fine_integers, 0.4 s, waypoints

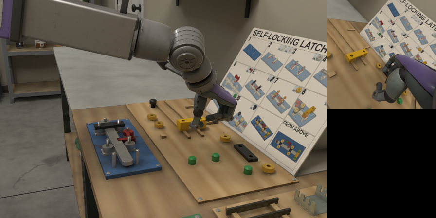R 458 588 63, -8 0 -100, 14 99 -1, 16, tips 17 23 104, 17 73 105, 7 36 86, -8 31 78, -18 32 70. Base. Camera 872 -12 376, -64 68 -35, 72 69 3
45831,58763,6308,-2175,-30570,111,1631,1675,2304,10447,1732,7253,10533,663,3617,8650,-846,3149,7827,-1810,3236,7019,0,0,0

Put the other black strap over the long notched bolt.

52203,61894,5287,-7549,-29798,-189,1602,1670,2299,10448,1728,7248,10525,662,3590,8594,-846,3132,7771,-1767,3210,7053,-6,-5,0
